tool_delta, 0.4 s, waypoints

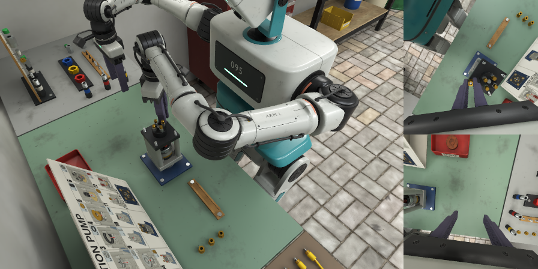R -306 623 784, 0 100 0, -60 0 80, 77. L -132 631 613, 1 100 0, -20 0 -98, 14. Base. Camera 815, -1 76 65, 100 1 0

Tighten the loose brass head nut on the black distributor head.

R501500500500500500500 L498502499499499543486 B500500500
